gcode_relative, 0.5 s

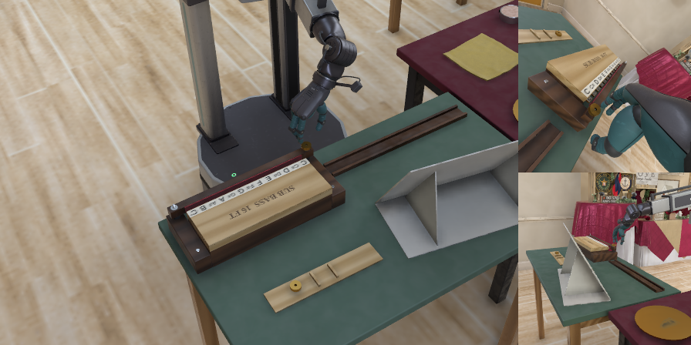R 628 -204 121, -1 0 -100, 11 -99 0, 50, tips 14 17 122, 24 85 122, 6 79 123, -9 31 78, -18 32 70. Base. Camera 1780 -904 1334, -64 30 -71, 48 87 -7

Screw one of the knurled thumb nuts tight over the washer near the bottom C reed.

G91 G1 X14.6 Y-13.0 Z-0.8 A0.3 B-0.1 C18.8 S47.1
M100 (index) 0.6 -1.6 -0.2
